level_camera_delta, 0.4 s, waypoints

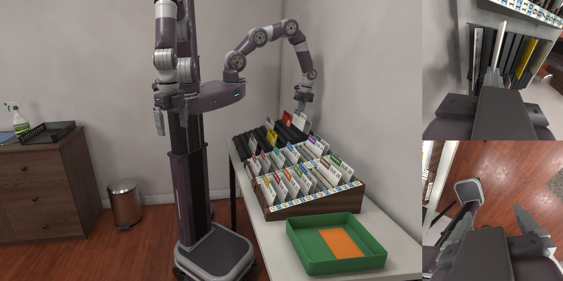R -145 277 835, 0 100 0, -64 0 -77, 94. L 490 426 1435, -18 98 -1, -98 -18 -6, 2. Base. Camera 671, -2 37 93, 100 5 0

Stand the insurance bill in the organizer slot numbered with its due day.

R500500499500500500500 L431490351500500501498 B500500500
